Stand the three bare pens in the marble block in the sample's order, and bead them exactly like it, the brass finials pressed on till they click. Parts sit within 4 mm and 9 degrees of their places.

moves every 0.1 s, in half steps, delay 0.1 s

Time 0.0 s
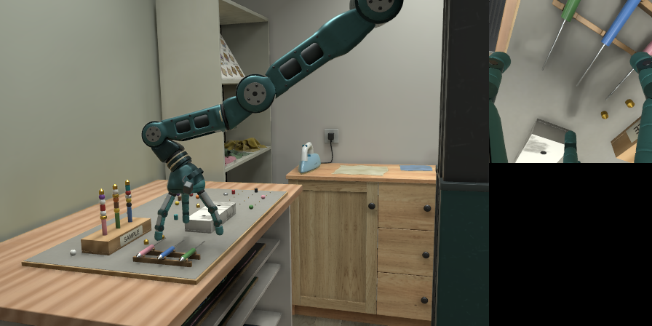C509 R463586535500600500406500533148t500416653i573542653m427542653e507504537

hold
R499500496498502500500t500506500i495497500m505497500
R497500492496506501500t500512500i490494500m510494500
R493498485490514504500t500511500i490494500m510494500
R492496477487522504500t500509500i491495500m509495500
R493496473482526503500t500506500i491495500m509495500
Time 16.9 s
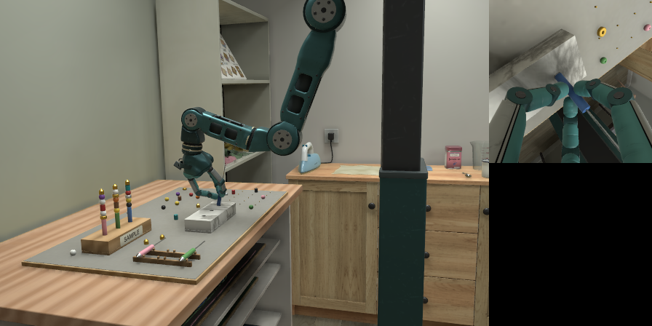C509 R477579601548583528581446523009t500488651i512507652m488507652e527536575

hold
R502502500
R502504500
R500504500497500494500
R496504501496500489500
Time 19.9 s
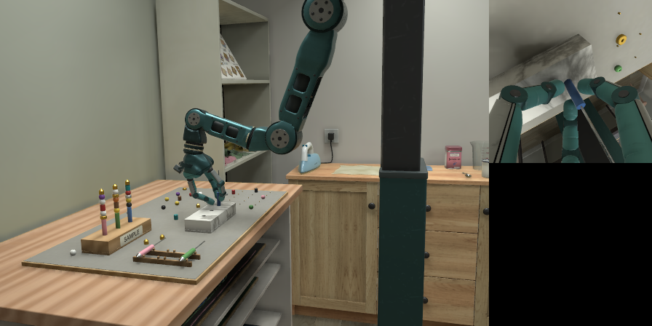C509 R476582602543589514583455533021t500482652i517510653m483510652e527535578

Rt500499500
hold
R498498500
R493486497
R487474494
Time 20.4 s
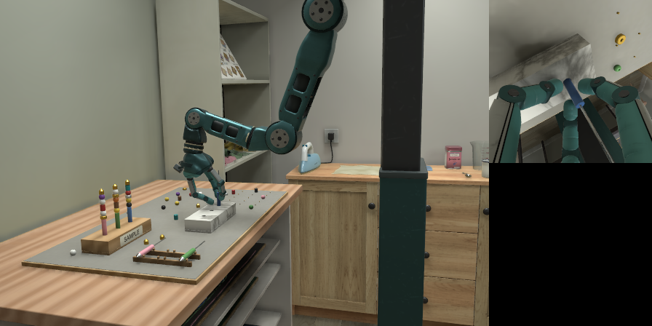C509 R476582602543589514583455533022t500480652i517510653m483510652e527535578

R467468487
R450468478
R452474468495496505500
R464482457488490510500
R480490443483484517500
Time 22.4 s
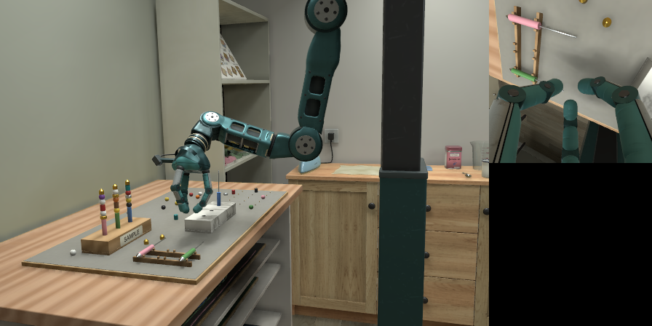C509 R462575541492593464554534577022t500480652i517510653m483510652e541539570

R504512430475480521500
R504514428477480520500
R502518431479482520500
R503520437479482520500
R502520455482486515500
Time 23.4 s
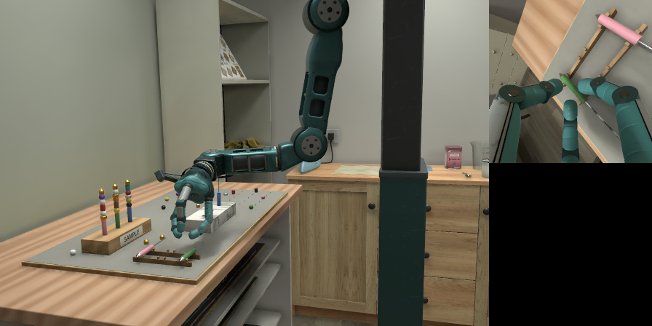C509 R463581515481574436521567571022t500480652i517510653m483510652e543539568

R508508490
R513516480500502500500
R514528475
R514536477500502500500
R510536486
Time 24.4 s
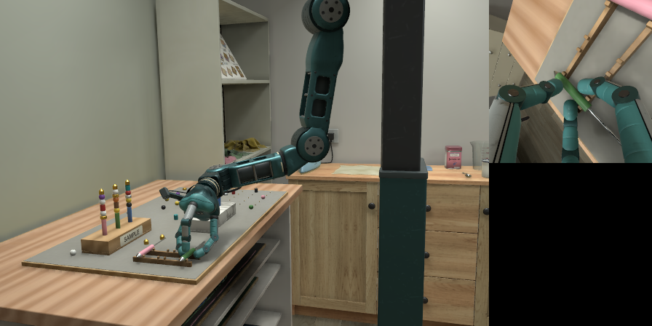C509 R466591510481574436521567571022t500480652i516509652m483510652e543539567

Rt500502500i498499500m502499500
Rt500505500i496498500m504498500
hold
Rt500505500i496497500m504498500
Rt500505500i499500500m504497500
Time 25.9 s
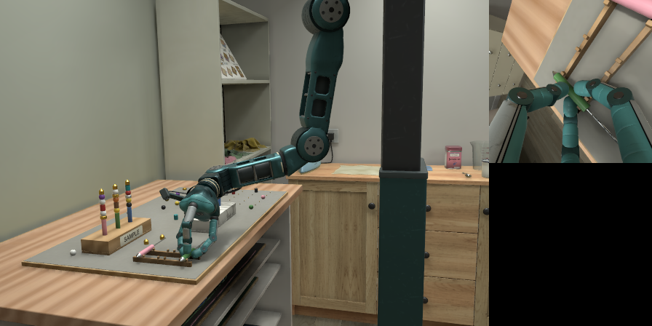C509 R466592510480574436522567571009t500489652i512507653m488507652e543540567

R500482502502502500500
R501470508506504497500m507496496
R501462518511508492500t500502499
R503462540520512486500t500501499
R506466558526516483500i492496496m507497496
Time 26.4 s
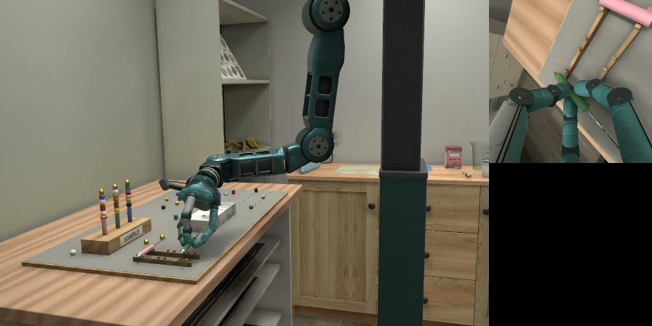C509 R466585513481579441527561574008t500490651i512507653m488507652e546540568

R505472564528518483500i492496496m507497496
R503478564527520481500i492496496m507497496
R503480564529520481500t500501500i492496496m508497496
R503482564529518481500i492497496m508497496
R503484562529518481500i492497496m508497497
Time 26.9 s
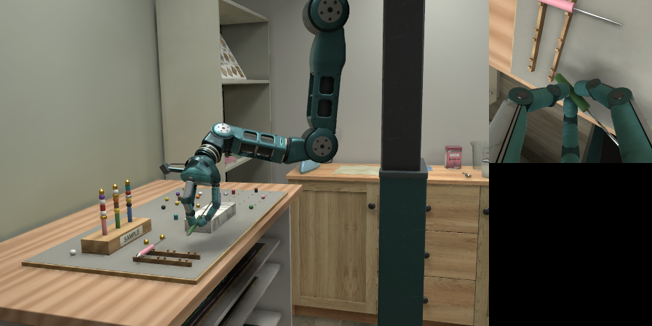C509 R468579531488593466549535580009t500490651i512507653m488507652e549540568

R504486560527518481500i492497496m508497497
R504486560527518481500i492497496m508497496
R502486560529518481500i492497496m508497496
R502488560529518481500i492497496m508498496
R502490560529516483500i492497496m508498496
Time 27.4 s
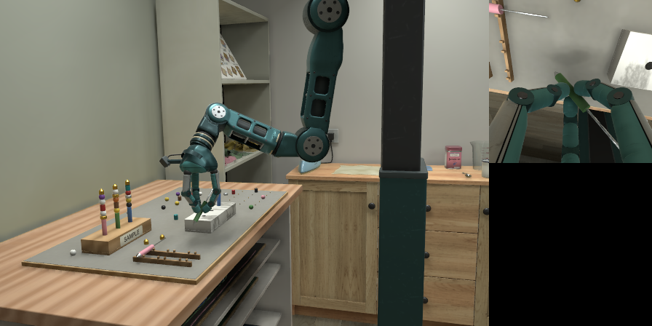C509 R469576548501600492566505575008t500490651i512507653m488507652e544540568

R504492560529516483500i491497496m508498496
R504490560529518481500i491497496m508498496
R503492562529518481500i491497496m508498496
R503494564527518481500i491497496m508498496
R504494568528518483500i491497496m508498496
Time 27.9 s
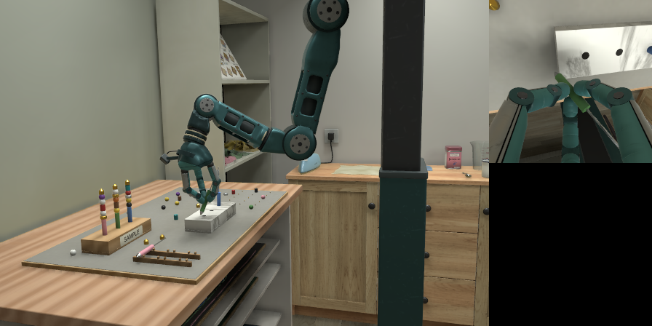C509 R471573565519597516575475561008t500490651i512507653m488507652e535538568

R502496569529518483500i491497496m508498496
R504500568529516481500i491497496m508498496
R503502566526516483500i491497496m508498496
R503506550520512488500i491497496m508498496
R501508530513508492500i491497496m508498497
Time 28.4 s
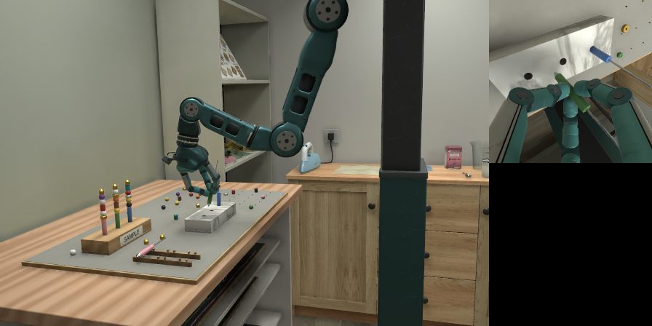C509 R473573584538586534577450540008t500490651i512507653m488507652e527536569

R500506514507504495500t500501500i491497496m508498497
Rt500500501i491497496m509498496
Ri491498496m509498496
R500500500500498502500i491498496m509498496
R500500500t500500499i491498496m509498496
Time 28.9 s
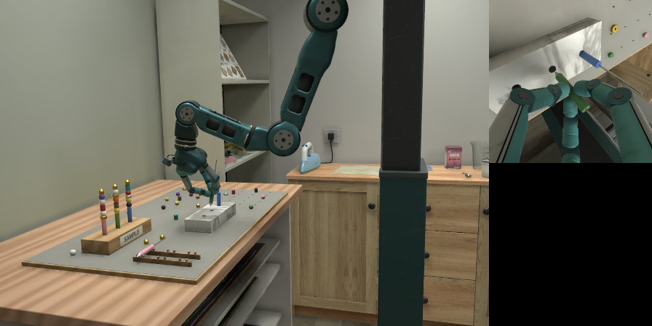C509 R473574587541583537577446535009t500490652i512507653m488507652e526535570

Ri491498496m509498496
Ri491498496m509498496
R502510500498500500500i491498496m509498496
R502520502496500503500i491498496m509498496
R502520502i491498495m509498496
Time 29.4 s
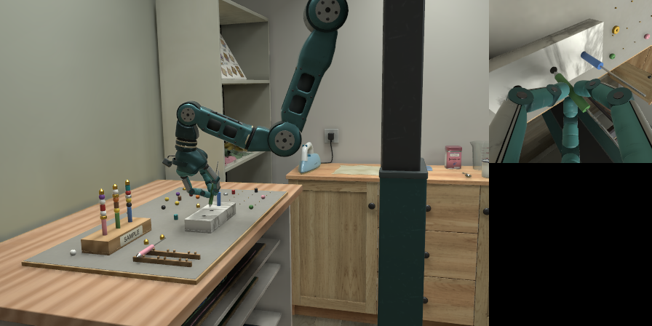C509 R473575587541584537577447536009t500489651i512507652m488507652e526536570

R500516502i491498495m509498496
R500514500i491498496m509498496
R498510500i491498496m509498496
R500506500i491498496m509498496
R502504500i490498496m509498496
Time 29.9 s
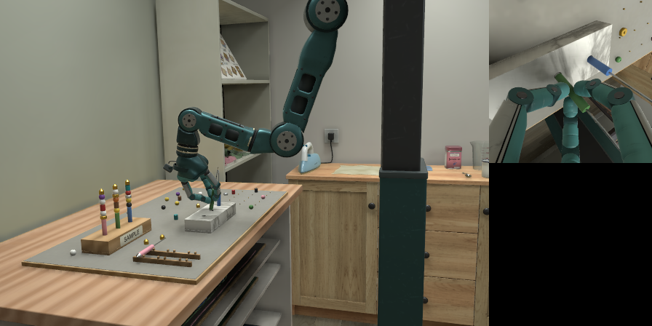C509 R473579587540584536577448536009t500489651i512507652m488507652e528536570

Ri490498496m509498496
R502502500i490498496m509498496
R502502500i490498496m509498496
R502504500i490498496m509498496
R500504500499500494500i490498496m509498496
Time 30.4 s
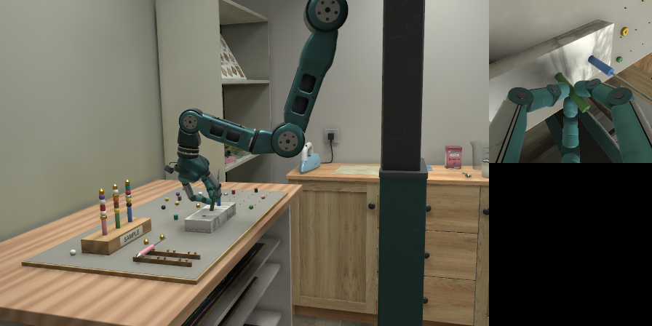C509 R473580587540584536577448536009t500489651i512507652m488507652e528536570

R496504501498500488500i490498496m509498496
R492502501497500482500i490498496m509498496
R490504500498500478500i490498496m509498496
R488504500498500476500i490498496m509498496
R488504500496500478500i490498496m509498496
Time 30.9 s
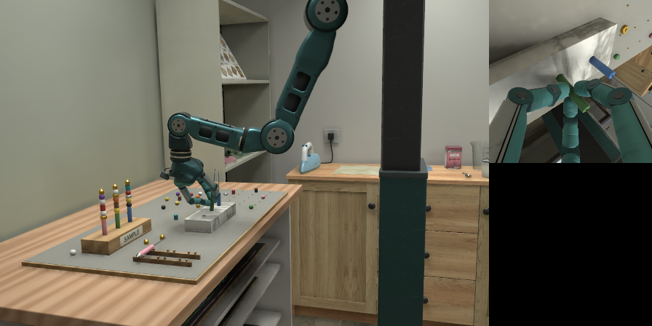C509 R472581587552578535569438537009t500489651i512507652m488507652e521534570

R494502501498500488500i490498496m509498496
R498500500499500496500i490498496m509498496
Rt500503499i493496496m507496497
hold
R500502500
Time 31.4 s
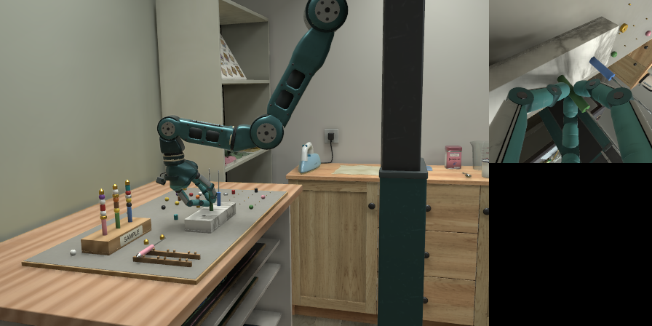C509 R471581587558574534564433538008t500490651i512507653m488507652e515531571

R500508500m507496496
R500516500
R500514500
R500510500498500502500
R500502502492500514500
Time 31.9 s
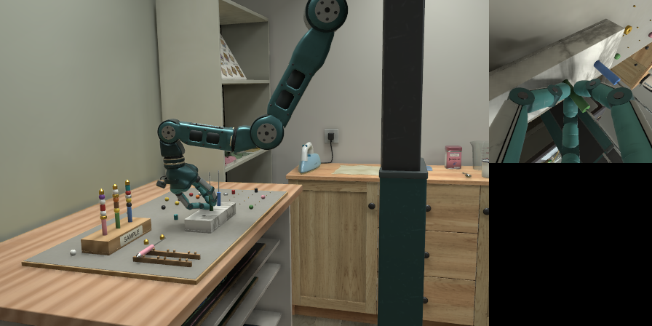C509 R471583587558574534564433538008t500491651i512507652m488507652e515531571

R502496502484500525500t500501499i494497497m505497497
R504494501481500532500t500500499i498499499m502499499
R504494501483500531500t500499500i501500500m499500500
R502494502489500520500t500497501i501501500
Rt500497501i502501500m498501500
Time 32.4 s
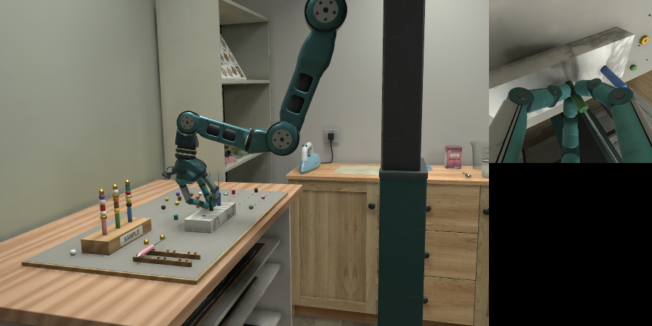C509 R471583587539589523577455546010t500491650i513508653m487508652e526535573

R498496500t500496501i502501500m498501500
R498494500t500494501i504502500m496502500
R500492500t500494501i503502500
R502492500t500495501i502501500
Rt500497501
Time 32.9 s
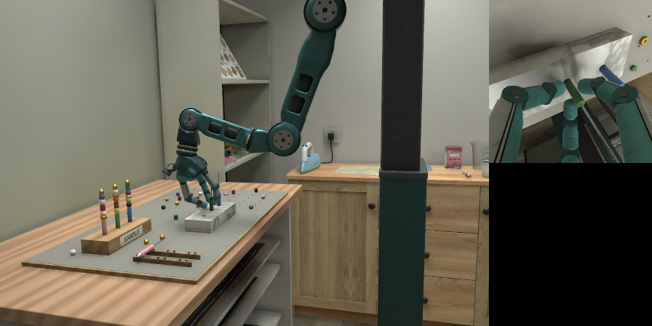C509 R471582587538590522577456546020t500483652i517510653m483510652e527536573

hold
Rt500499500
Rt500499500
R498498498
R493486497
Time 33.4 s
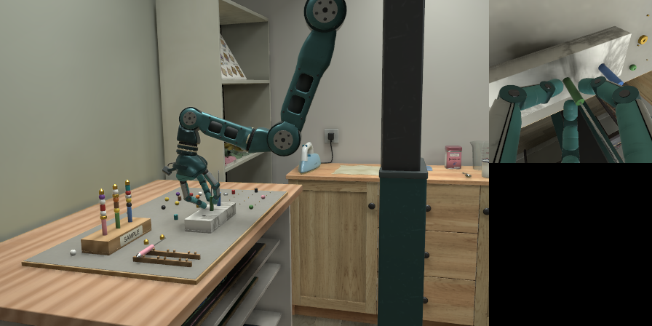C509 R471581587538590522577456546023t500481652i517510653m483510653e527536573

R486474492
R468466481
R452468470498500500500
R451476462491496506500
R460484456484490513500
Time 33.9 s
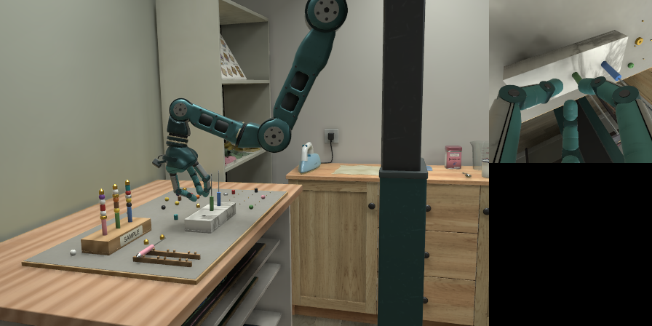C509 R463574582537590521577457547023t500480652i517510653m483510653e520533572

R469490451479486518500
R474494446475484521500
R478500445475482521500
R479502447475482521500
R477504447473484519500
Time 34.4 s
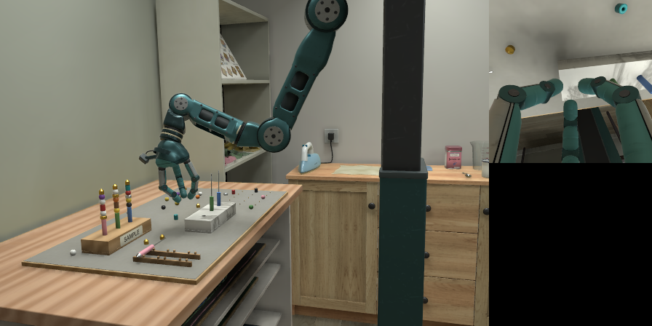C509 R455573568519598506574481564023t500480652i517510653m483510653e519533571

R479504449473484519500
R481504450473484521500
R481504450473484521500
R483504450475484521500
R483506450475484521500
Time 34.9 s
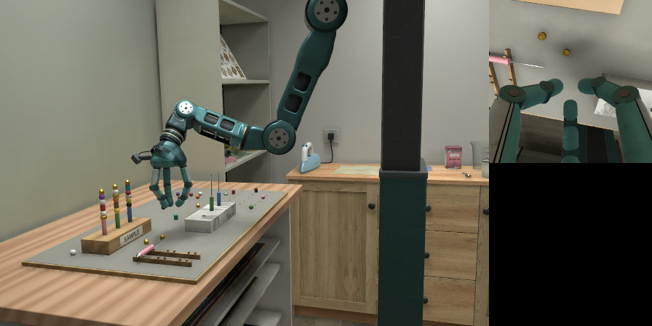C509 R449574554502599484564511576023t500480652i517510653m483510653e523534571

R481508450475482521500
R481510450473482521500
R481510448473484521500
R481510448475484519500
R481510447475482521500
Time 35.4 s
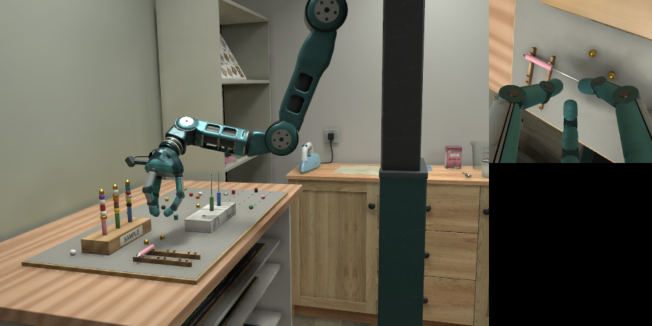C509 R443576538487590459545542579023t500480652i517510653m483510653e524535571

R481514447473484521500
R481518447475484521500
R482520452477484518500
R488520466482488513500
R495516483488492510500
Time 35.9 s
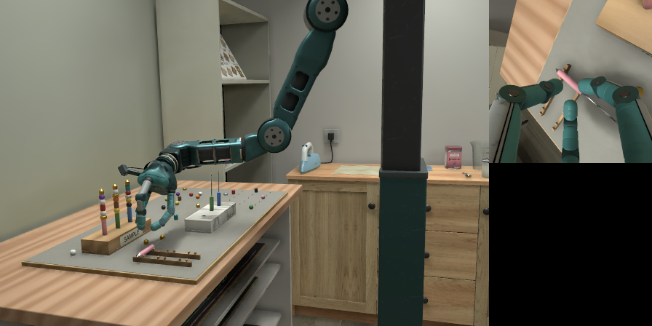C509 R438580525481577440527563573023t500480652i517510653m483510653e519533570

R499510494
hold
hold
hold
R504506489
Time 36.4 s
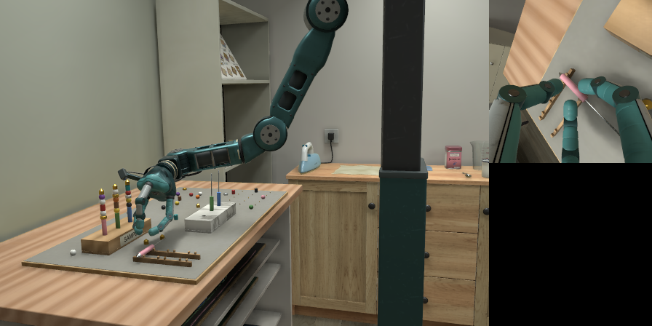C509 R438581524480574436523567571023t500480652i517510653m483510653e517532570

R508514478
R512526474
R512536476
R508536486
R501528496
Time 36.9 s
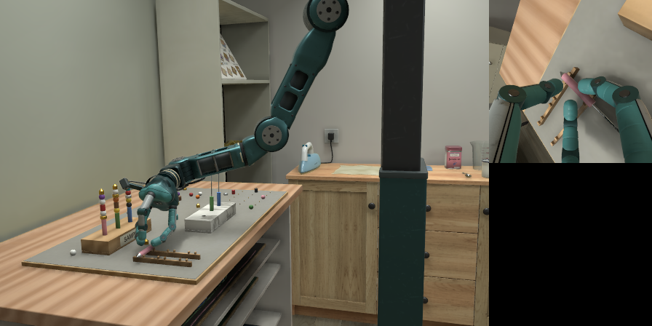C509 R440588518480575437523567571023t500480652i517510653m483510653e517532568

R498520500
R498512500
R500506500
hold
hold
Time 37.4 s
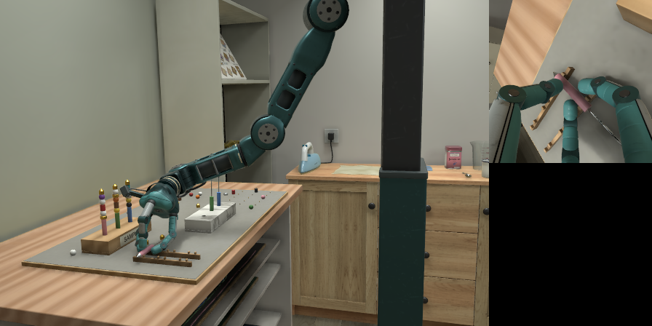C509 R440591518480574436523567571022t500480652i517510653m483510652e515531568

Rt500503500i497498500m502499501
Rt500505500i495497500m503498501
Rt500505500m504498500
Rt500505500i495497500m505497500
Rt500505500i495497500m505497500
Rt500505500i499499499m500500499
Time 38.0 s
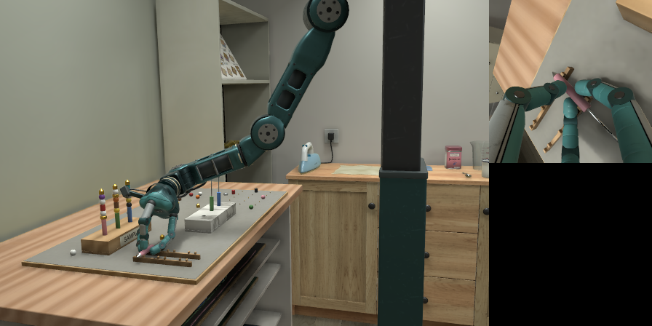C509 R440592518480575437523567571013t500486652i513508653m487508653e515531568

Rt500502499i496497498m504498498
Rt500504497i491495495m509495495
Rt500504497
hold
hold
R500492500m508496496
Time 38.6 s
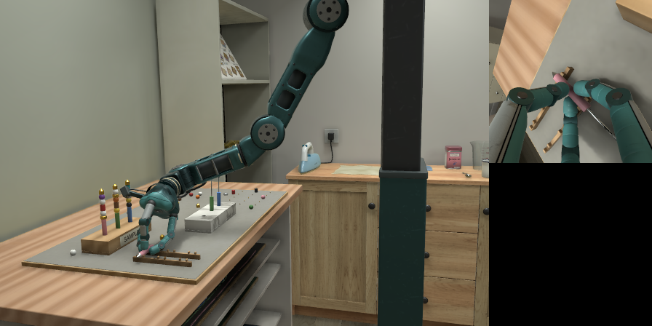C509 R440592518480575436523567571009t500489652i512507653m488507653e515531568

R500482502
R503472506506502497500t500502499m508496496
R506466511511504494500i491496495m508496496
R514466524518508489500i491496495m508496496
R521468537526512485500i491496495m508496496
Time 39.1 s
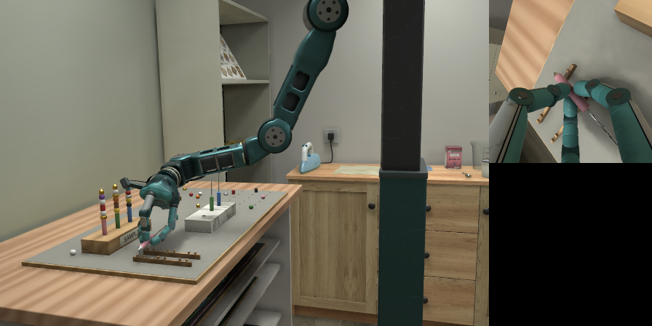C509 R441586520481579441526562574008t500490651i512507653m488507653e519533568

R524472545528514485500i491496496m509496496
R524478545530514485500i491496496m509496496
R524482545530516485500t500501500i491497496m509497496
R524482545529516483500i491497496m509497496
R524484543529514483500i490497496m509497496
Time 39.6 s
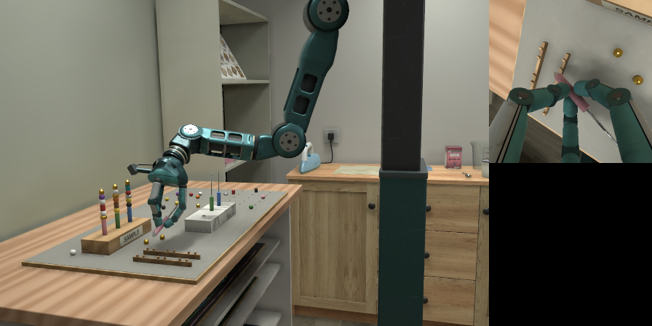C509 R448580533487593466544536582008t500490651i512507653m488507653e528536568

R522486543529514483500i490497495m509497495
R522486543530514485500i490497495m509497496
R521486541530514485500i490497495m509497496
R521488541529514483500i490497495m509497496
R522490543529514483500i490497495m509497495
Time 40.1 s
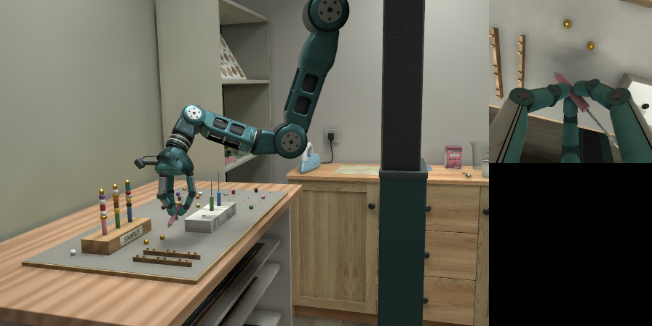C509 R454576545499600494558506581008t500490651i512507653m488507653e529536567

R522490543530514485500i490497495m509497495
R522490543530514485500t500500499i490497495m509497495
R522492545530514485500i490497495m509497496
R524494545529514483500i490497495m509497496
R524494547529514483500i490497495m509497496
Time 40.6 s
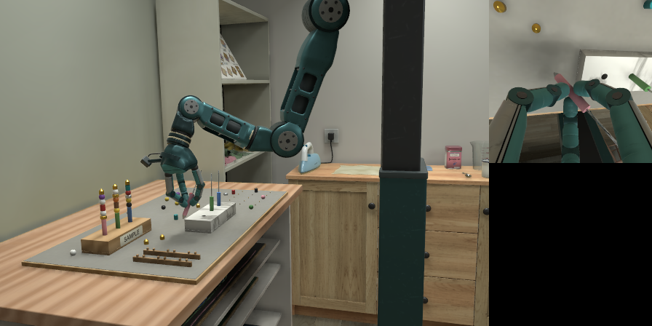C509 R461574558514597520567476570008t500489651i511507653m488507652e526536566

R525494549530514485500i490497495m510497496
R525498549530514485500t500500501i490498495m510497496
R524502547528512485500i490498495m510497496
R518506533520510488500i490498495m510497495
R510506521513506494500i490498495m510497495
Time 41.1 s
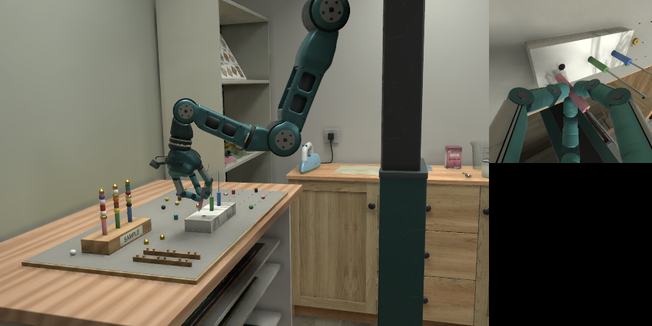C509 R468573571531586541569450552009t500489652i512507653m488507653e524535565

R504504510508502497500i490498496m510497496
Ri490497496m510498496
R500500500i490497496m510498496
Ri490497495m510498495
R500502500i490497495m510498495
R500512502500500498500i490497495m510498495
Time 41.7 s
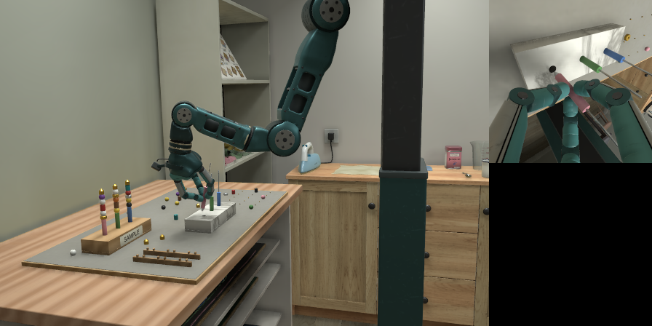C509 R469574573534583544569446548009t500489652i512507653m488507653e524535564

R503522504499500496500i490497495m510498496
R500522502i490497495m510498496
R498516500i490497495m510498496
R498512500i490497495m510498495
R500508500i490497495m510498495
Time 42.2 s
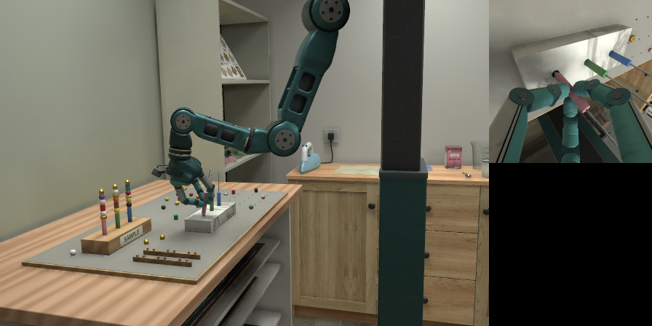C509 R469578573536583544568445548009t500489652i512507653m488507653e524535565

R502506500i490498495m510498495
R502504500i490497495m510498496
R504504499i490497495m510498496
Ri490497495m510498496
R502502502i490497496m510498496
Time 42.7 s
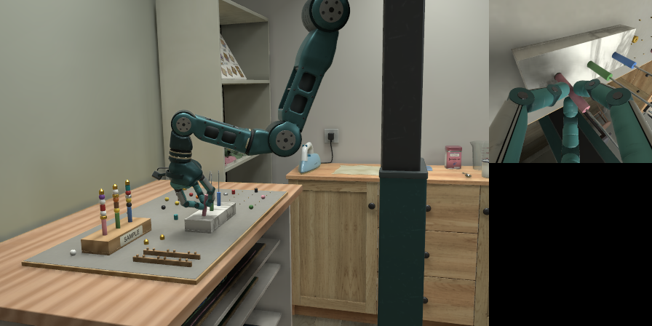C509 R469580573535583544568445548009t500489652i512507653m488507653e525535565

R502504502500500498500i490498496m510498496
R500504500499500494500i490498495m510498495
R496504499500500488500i490497495m510498495
R492504499501500482500i490497495m510498495
R490504500502500477500i490497496m510498496
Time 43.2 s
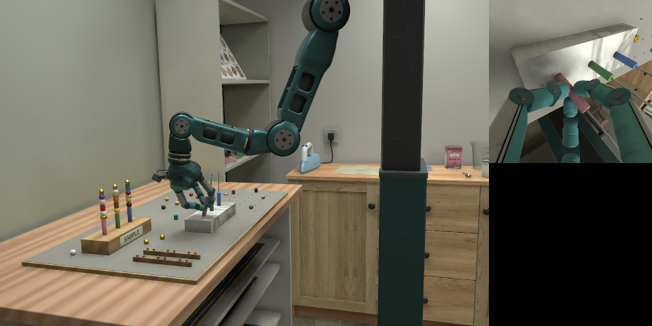C509 R469580573539581544566442549009t500489652i512507653m488507653e523534565

R490504500502500477500i490497496m510498496
R490504500501500480500i490497496m510498496
R494502499500502486500i490497495m510498495
Ri490497495m510498495
R500500500i490497495m510498495
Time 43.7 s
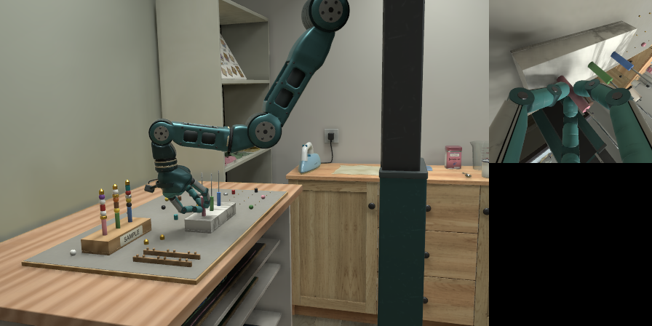C509 R467581573554572544554431547009t500489652i512507653m488507653e511529563

Ri490497495m510498496
R500502500i490497495m510498496
R500508500i490497495m510498496
R500516500i490498495m510498495
R500516500i490498495m510498495
